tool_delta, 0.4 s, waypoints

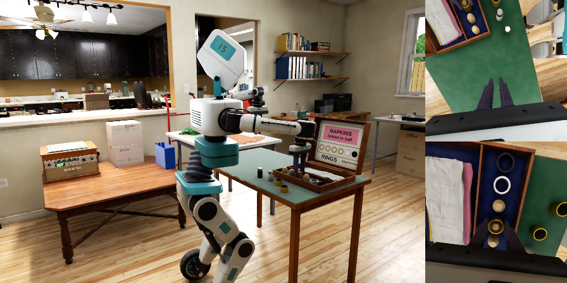R 479 532 1545, 0 100 0, -85 0 -52, 41. L 281 340 1811, 0 100 0, -94 0 -35, 16. Base. Camera 578, 0 21 98, 100 2 0

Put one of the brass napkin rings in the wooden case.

R500500507500500500496 L500500500500500500500
